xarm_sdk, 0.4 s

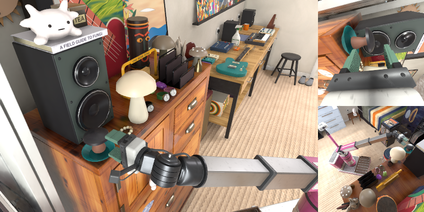R 1013 -28 1326, 70 -71 0, 0 0 100, 62. Camera 984 473 1792, -18 -81 -56, -98 22 0
arm.set_servo_cartesian([1013.3, -28.0, 1326.0, 89.9, 0.3, 44.7])
arm.set_gripper_position(560)

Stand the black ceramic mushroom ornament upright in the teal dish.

arm.set_servo_cartesian([969.7, 15.3, 1326.5, 89.9, 0.3, 44.7])
arm.set_gripper_position(850)
